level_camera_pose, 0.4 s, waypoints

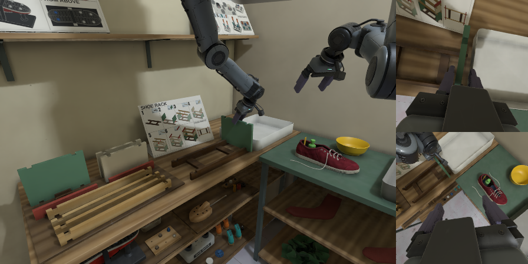R 422 160 832, -11 83 55, 98 0 19, 94. L 206 392 1147, -33 86 39, 76 1 64, 36. Base. Camera 565, -1 37 93, 100 3 0
R606540458489583555598500519094 L552598537467586539576501564036 B500500500

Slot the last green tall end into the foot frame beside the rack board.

L547590535466586537574501567036
